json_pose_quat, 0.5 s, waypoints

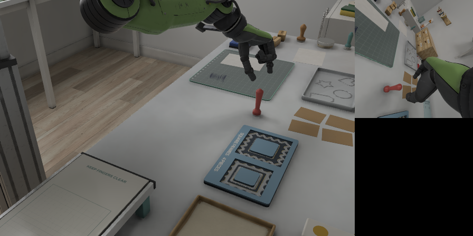R 450 -462 135, 0 -44 -90, 99 -13 6, 30, tips 15 16 125, 15 78 126, 6 44 74, -10 40 66. Camera -300 -963 549, 56 63 -54, 75 -67 0
{"arm": {"position": [0.450, -0.462, 0.135], "rotation": [0.169, 0.736, 0.639, -0.147], "gripper": 0.030, "thumb": [0.015, 0.016, 0.125], "index": [0.015, 0.078, 0.126], "middle": [0.006, 0.044, 0.074], "ring": [-0.010, 0.040, 0.066]}}

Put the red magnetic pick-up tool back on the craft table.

{"done": true}
